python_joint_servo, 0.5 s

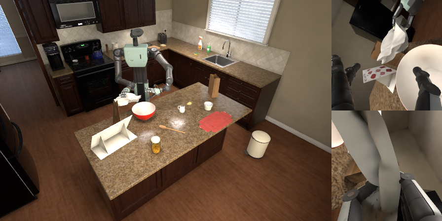R joints 16 7 -50 94 60 -20 15, 679 -99 1151, 98 -19 -1, -4 -25 97, 1, tips 0 -19 142, 23 -5 145, 0 -1 147, -23 -3 145. L joints 68 37 -65 45 -55 52 53, 733 178 1199, 25 -94 -22, -44 9 -89, 118, tips 0 70 146, 23 -99 132, 0 -66 147, -23 -103 129. Torso joints 926. Base. Camera 2543 367 2303, -81 1 -59, 1 100 0
right.servo_j([0.284, 0.121, -0.867, 1.643, 1.050, -0.346, 0.261])
right.gripper.move(0.001)
right.move_thumb(0.000, -0.019, 0.142)
right.move_index(0.023, -0.005, 0.145)
right.move_middle(0.000, -0.001, 0.147)
right.move_ring(-0.023, -0.003, 0.145)
left.servo_j([1.194, 0.640, -1.129, 0.792, -0.955, 0.905, 0.930])
left.gripper.move(0.118)
left.move_thumb(0.000, 0.070, 0.146)
left.move_index(0.023, -0.099, 0.132)
left.move_middle(0.000, -0.066, 0.147)
left.move_ring(-0.023, -0.103, 0.129)
torso.move(0.926)
base.move(0.000, 0.000, 0.000)

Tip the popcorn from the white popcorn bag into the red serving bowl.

right.servo_j([0.284, 0.122, -0.867, 1.643, 1.050, -0.344, 0.261])
right.gripper.move(0.000)
right.move_thumb(0.000, -0.012, 0.140)
right.move_index(0.023, -0.008, 0.143)
right.move_middle(0.000, -0.009, 0.143)
right.move_ring(-0.023, -0.007, 0.143)
left.servo_j([1.267, 0.525, -1.250, 0.591, -1.010, 1.033, 1.193])
left.gripper.move(0.103)
left.move_thumb(0.000, 0.063, 0.145)
left.move_index(0.023, -0.102, 0.129)
left.move_middle(0.000, -0.057, 0.146)
